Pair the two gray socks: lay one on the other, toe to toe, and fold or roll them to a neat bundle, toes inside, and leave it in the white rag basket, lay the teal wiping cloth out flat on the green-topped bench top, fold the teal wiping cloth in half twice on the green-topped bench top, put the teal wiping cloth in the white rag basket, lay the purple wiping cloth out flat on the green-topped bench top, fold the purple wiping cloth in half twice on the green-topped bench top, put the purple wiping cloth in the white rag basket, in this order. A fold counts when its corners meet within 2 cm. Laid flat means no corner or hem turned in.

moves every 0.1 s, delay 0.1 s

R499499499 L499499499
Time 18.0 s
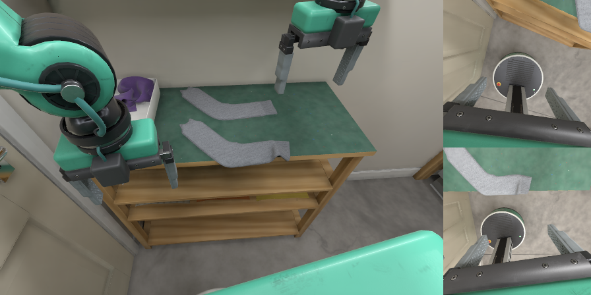C549 R541559338500600500598500522110e628519309 L465582297501600500597499523110e401474256

B499496501
B497487502
B493475504
B490463506
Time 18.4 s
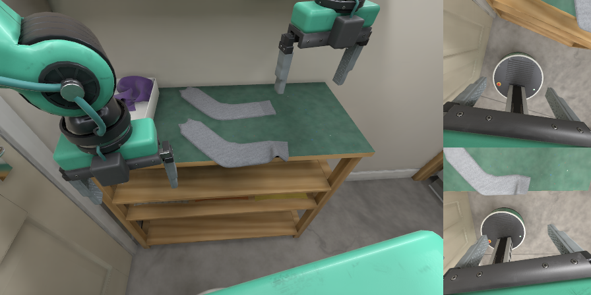C549 R541559338500600500598500522110e628519309 L466583297501600500597499523110e401474256

L505499498 B488453508
B486446509
B485441509
B485440510
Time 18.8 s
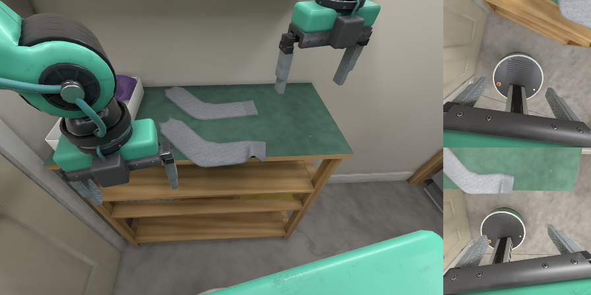C549 R541559338500600500598500522110e625519309 L465582297501600500597499523110e398474256

B486442510
B487447508
B488454507
B491464506
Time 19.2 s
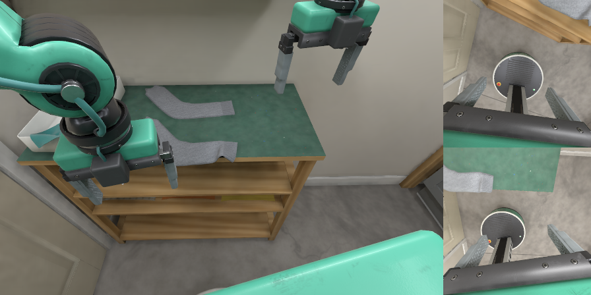C549 R541559339500600500598500522110e624519309 L465582297500600500597500523110e398474256

B494475504
B497488502
hold
hold
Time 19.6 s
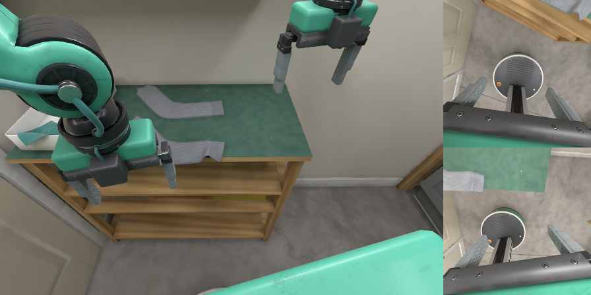C549 R540559339500600500598501522110e626518309 L464582297500600500597500523110e399474256

hold
hold
L502499499
hold
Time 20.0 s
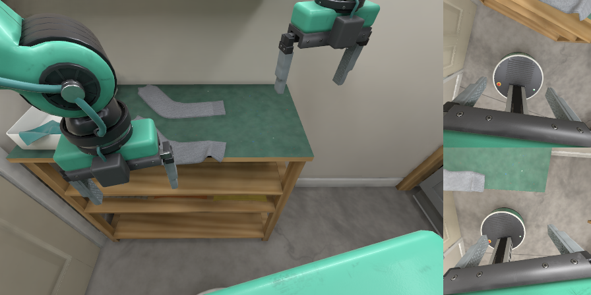C549 R541559339500600500598500522110e628519309 L465582297501600500597500523110e401474256

L498500499
Re499496502 Le502496505
R498500499e500494502 L499500498e504492508
Re501493503 Le505490509
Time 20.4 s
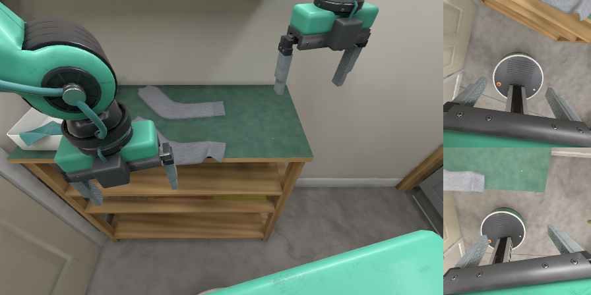C549 R541560339500600500598500522110e628520309 L465584297501600500597500523110e401474256

R500500498e501493502 Le506489510
Re501491502 Le507488511
Re501490503 L499501499e509486512
Re501489503 Le510485513
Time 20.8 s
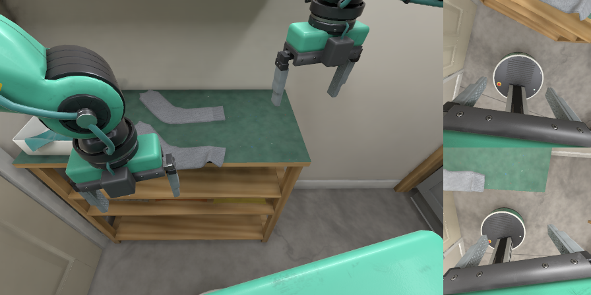C549 R541566339500600500598500522110e628522310 L465590297500600499597500523110e404475260

Re501488503 Le511484515
Re501487503 Le512483516
Re501487503 Le514483516
Re501487503 Le514484516
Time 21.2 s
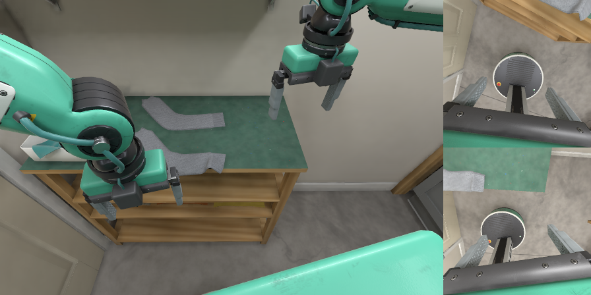C549 R541575338500600500598500522110e629525311 L465599297501600499597500523110e409476266

Re500487504 Le515484516
Re500487504 Le516484516
Re500487504 Le517485516
Re500487504 Le518486516
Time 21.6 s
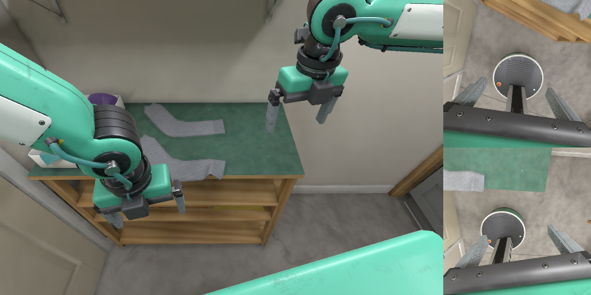C549 R541584338500600500598500522110e630529312 L465608297501600499597500523110e416478272

Re500486504 L500499498e519486516
Re499486504 Le520486516
Re499487504 Le520488515
R499498499e499489503 Le517490512
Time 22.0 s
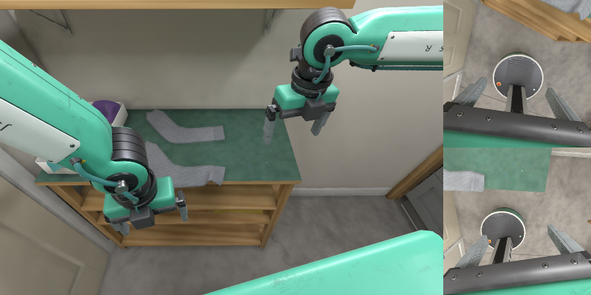C549 R541594338500600500598500522110e630532313 L465617296501600499597500524110e425480278

Re499491503 Le515493510
Re499493503 L499499499e512494509
Re500494502 Le510495507
Re500495501 Le507497506
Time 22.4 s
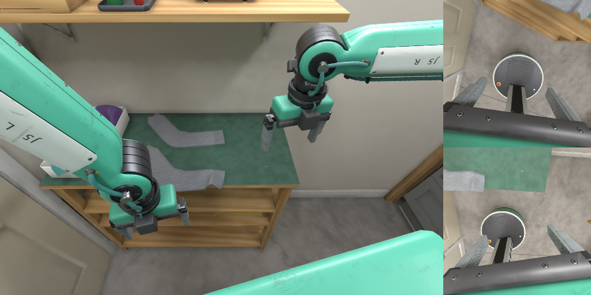C549 R541599338500600500598500522110e629533314 L465623296501600499597500524110e432482283

R499498498
hold
hold
hold
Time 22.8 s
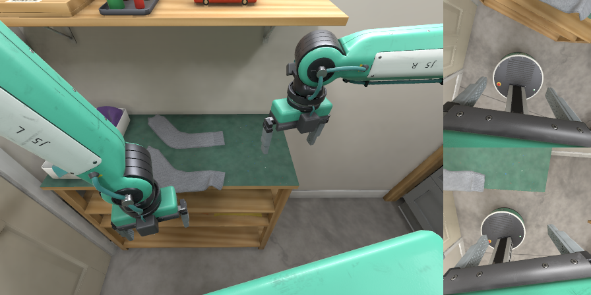C549 R541600338500600500598500522110e629533315 L465624297501600499597500524110e435482284

L499498498e500499502
R500494499e500495501 L500495498e500496502
R500489499e500490501 L500489499e499491502
R499483498e500485501 L499484499e498486502
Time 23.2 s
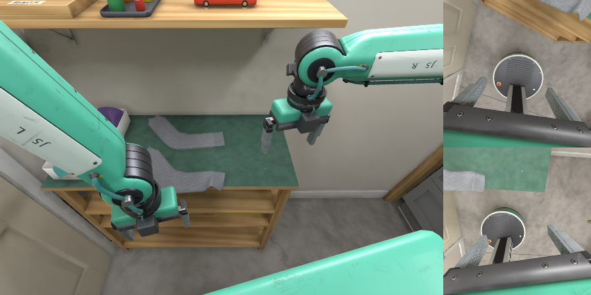C549 R541601338500600500598500522110e629534315 L465624296501600499597500524110e435483284

R499478498e500481501 L499479499e495482501
R499474498e500479500 L499474498e490479499
R499474499e500479500 L499474498e492479499
R499478499e499479501 L499478498e497481501
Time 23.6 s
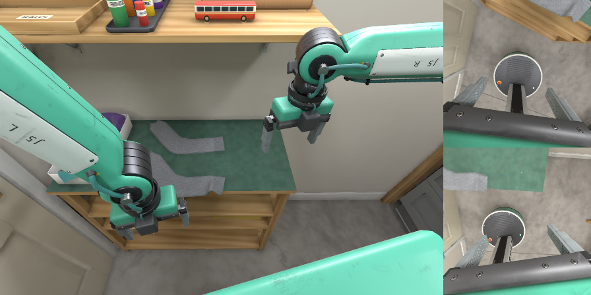C549 R541599338500600500598500522110e629534314 L465623296501600500597499524110e433483283

R500480498e499480501 L499480499e499482502
R500479499e499480501 L500480499e498482502
R499480499e499481501 L499481499e499482503
R499479498e499481501 L499480499e499482502
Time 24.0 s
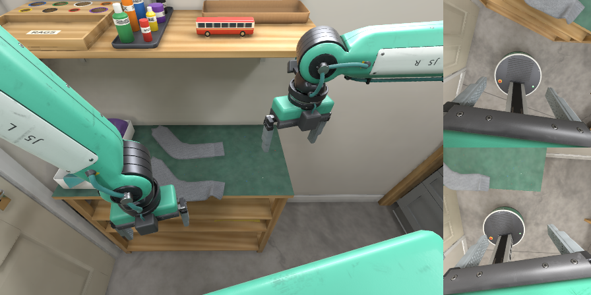C549 R541599338500600500598500522110e629534314 L465623296501600499597500524110e433483283

R499478498e499480501 L499479499e497481501
R499479498e499480501 L499479498e497482501
R499480498e499481501 L499480498e497482502
R499480499e499481501 L499480498e498482503
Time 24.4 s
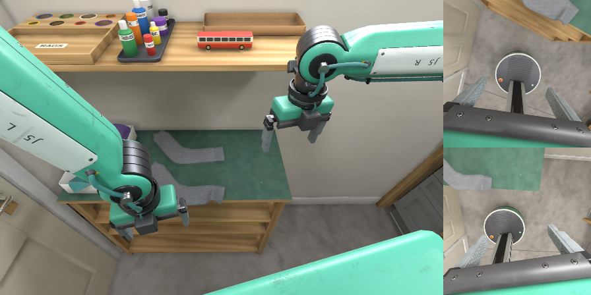C549 R541599338500600500598500522110e630534314 L465623296501600500597500524110e433482283

R499478499e499480501 L499479499e498481502
R499479498e499480501 L499480499e500481502
R499479498e499480501 L500480498e499482502
R499481498e499481501 L500481498e500483503
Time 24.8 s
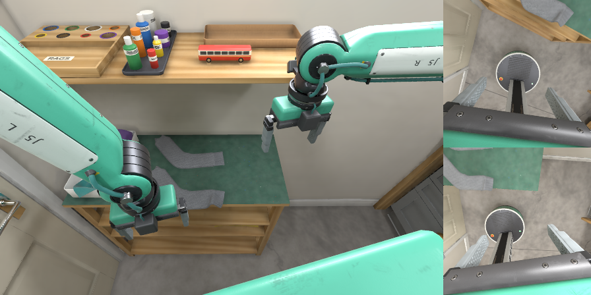C549 R541599338500600500598500522110e629534314 L465623296501600500597500524110e433483282

R499485499e499482502 L499486498e505484506
R499492499e499488502 L499492499e505491506
hold
hold
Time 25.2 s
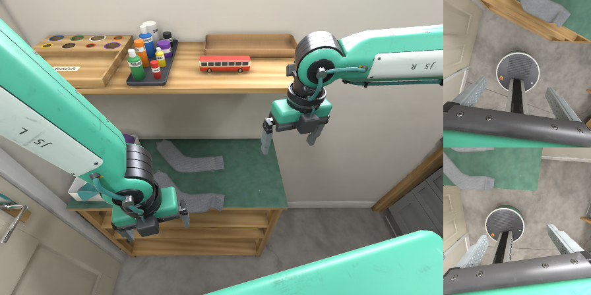C549 R541601338500600500598500522110e629533315 L465625297501600499597500524110e435483284

R499498498
hold
hold
L499499498
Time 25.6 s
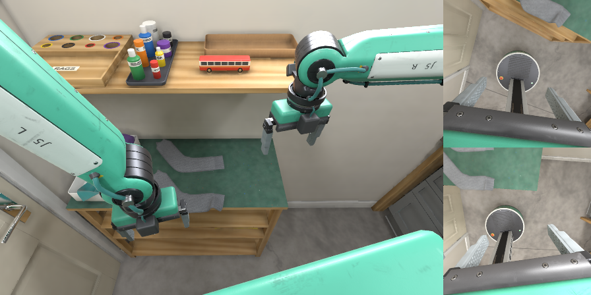C549 R541601338500600500598500522110e629533315 L465624296501600499597500524110e435482284

R497500498500500501500
R493501497499501503500
R489503496498502505500
R485506494497502507500
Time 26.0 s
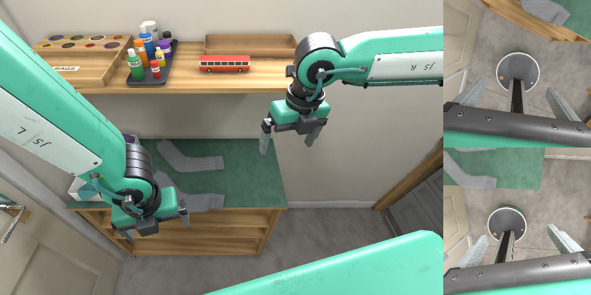C549 R539602338497600499598503521110e629534315 L465624296501600499597500524110e435482284

R481507492496502509500
R477508491495504511500
R473508490494505513500e497507505
R470508489493506515500e497509505
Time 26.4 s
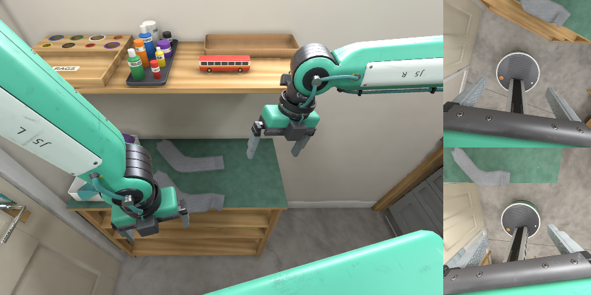C549 R530606335482598493597519515110e629537317 L465624296501600500597500524110e435482284

R467507489492508516500e498513506
R465505489490509518500e497515506
R462503489489511520500e499515505
R461501490488513520500
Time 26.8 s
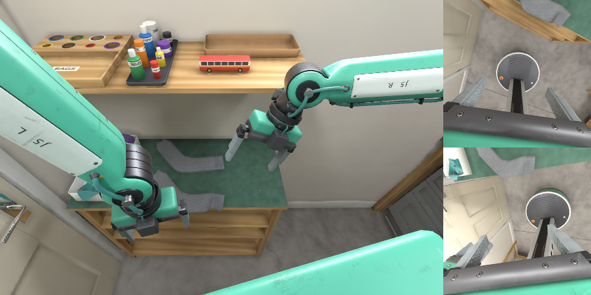C549 R515609331456589484590544500110e628542319 L465624296501600500597500524110e435482284

R461498493487514521500
R462495496486516522500
R464492500485519522500e498520504
R466491504483521522500e498522504
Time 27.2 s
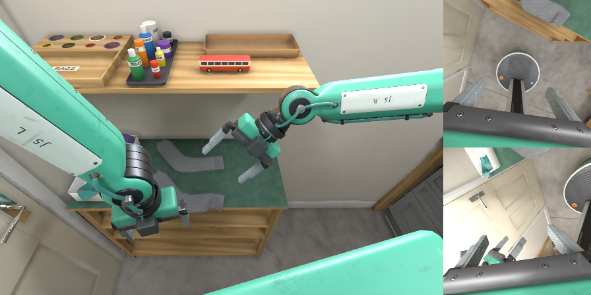C549 R499608330427566482568567470110e627550321 L465624296501600500597500524110e435482283

R469490509480523522500e497526504
R473490515477526522500e498527504
R477491521472529522500e497530503
R483496526466531521500
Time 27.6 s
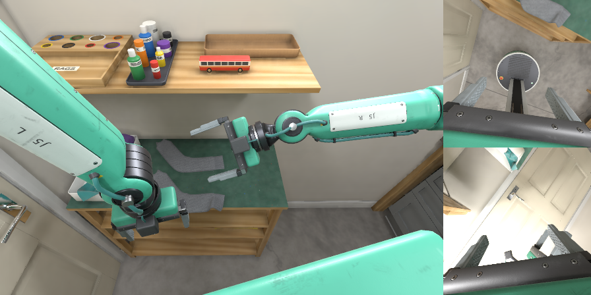C549 R486604336406535498526566430110e626559323 L465624296501600500597500524110e435482284

R489502530461532520500
R494509532457532519500
R499517532454532518500e493540499
R505525532452532517500e493541496
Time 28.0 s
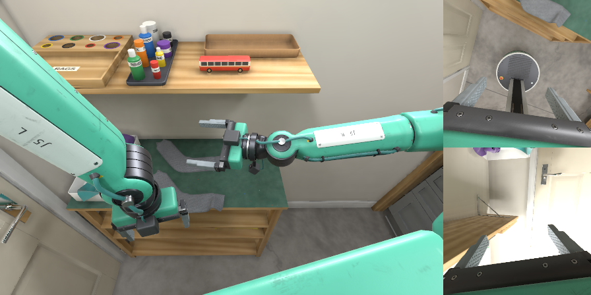C549 R483607350406514530471513405110e624574324 L465625296501600500597500524110e435482284

R511534530451533517500e492539495
R516543526452534517500e491537494
R521550520452536515500e492537492
R525555512453537513500e492537489
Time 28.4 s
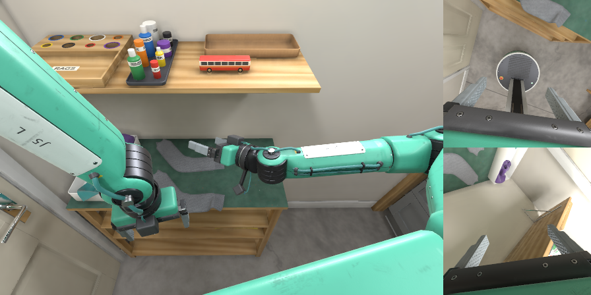C549 R489624363425525561438441448110e621590322 L465624296501600500597500524110e435482283

R528560502455537512500e492536487
R529561492457537510500e493534486
R530560483459536507500e494531485
R530556473462534505500e494528484
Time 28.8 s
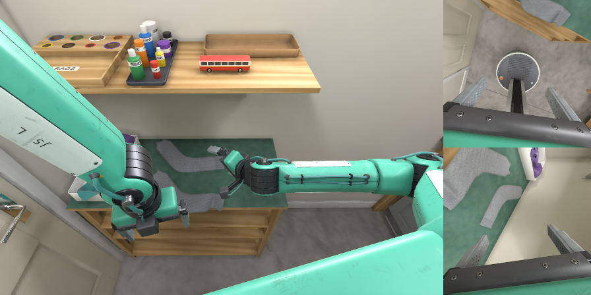C549 R502650363454559567446422532110e618606316 L465624296501600499597500524110e435482284

R529551466465532502500e495526483
R526545461467530500500e495525483
R524538458470528498500e495522484
R522531458473524496500e496520484
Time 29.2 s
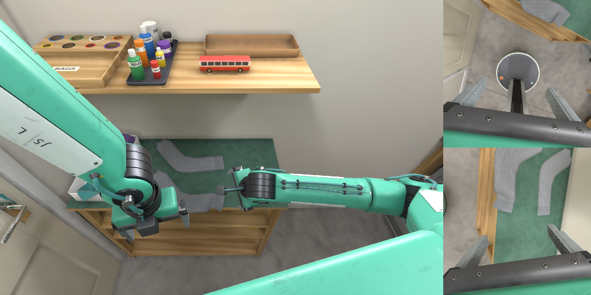C549 R514672347479587544478452585110e617617308 L465624296501600499597500524110e435482284

R518524459477521496500e496517485
R516519461480518495500e497514487
R514514466483515495500e497512488
R511510471486512495500e497510490
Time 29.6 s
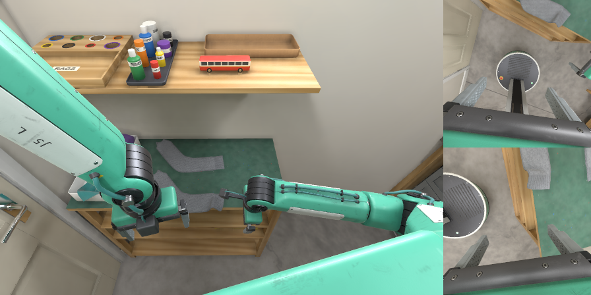C549 R522682330494599516505484599110e616625301 L465624297501600499597500524110e435482284

R508507476488509496500e497508492
R505504483492507497500
R503502489495504498500
R501500495
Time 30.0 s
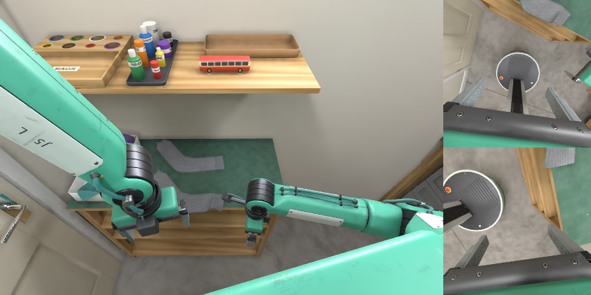C549 R525685321499600501518499598110e615628297 L465625297501600499597500524110e435482284

hold
R500499498500500500500
hold
R499499499
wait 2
R498498498
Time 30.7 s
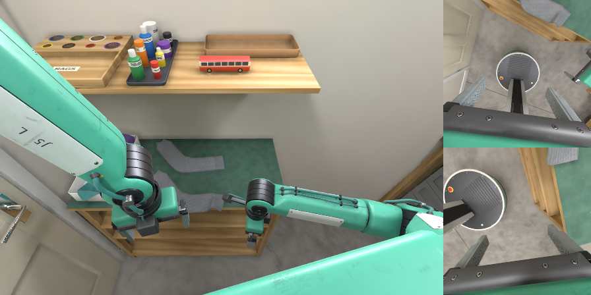C549 R526685321500600500519501598110e615628297 L465625297501600499597500524110e435482284

hold
hold
hold
L500500498
L503500498500499498500
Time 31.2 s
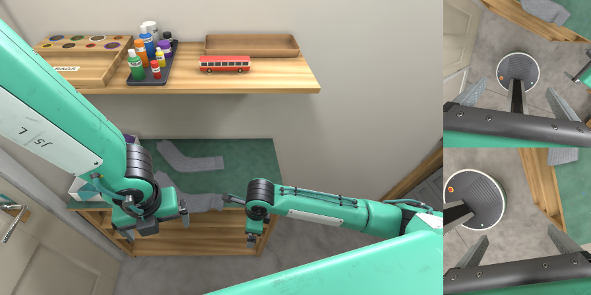C549 R525685321500600500519501598110e615628297 L465625297501600499597500524110e435482284

L509501497499496495500
L515502496498493493500
L521502496497490490500
L526502496496486487500
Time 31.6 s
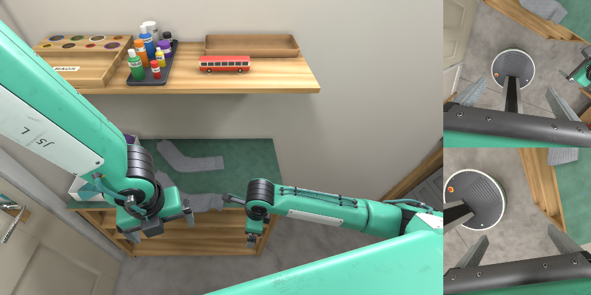C549 R525685321500600500519500598110e615628297 L469625296507600498595494529110e433484286

L531501497495483484500
L536498498493480482500
L540495501492476480500
L542492504490473478500
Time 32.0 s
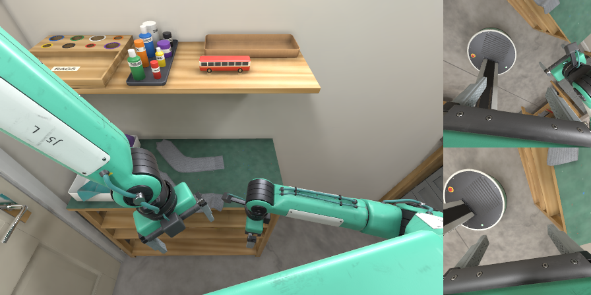C549 R525685321500600500519500598110e615628297 L483625295530595494581478554110e425490292

L542489509488470477500
L539485516485467476500
L535482522483464475500
L528481530481461474500
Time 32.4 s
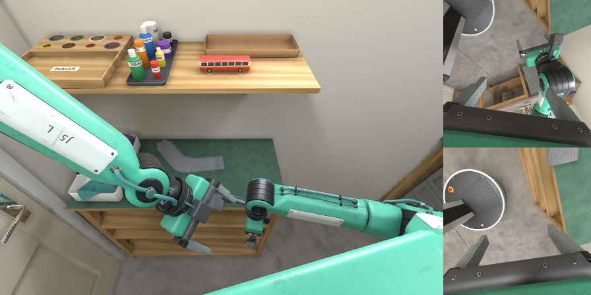C549 R525685321500600500519500598110e615628297 L502621300561579499539471587110e413502300

L520482538479458474500
L508485544477456474500e458555509
L495491549475454474500e457559505
L481500553473452474500e460560501
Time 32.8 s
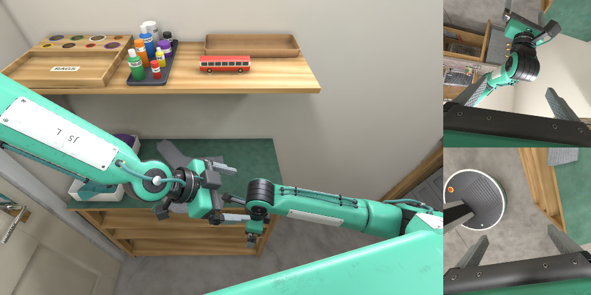C549 R525685320500600500519501598110e615628297 L511613316581555523472500596110e398522305

L468509552472451475500e462561496
L457519549472451477500e464561491
L449527542474452480500e468560487
L444533534476454483500e472557484
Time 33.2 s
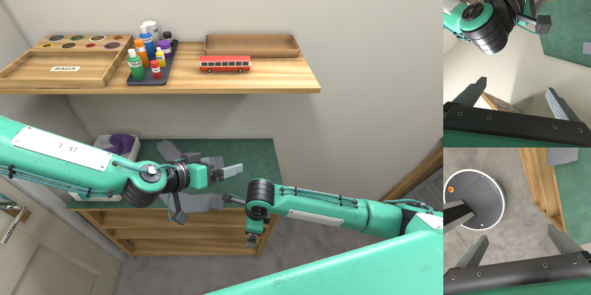C549 R525685320500600500519500598110e615628297 L499617339567545559427552544110e382547304

L444536526479458487500e475556481
L446537520481463491500e479554479
L449536514482468493500e483550477
L451534508483472496500e486546476
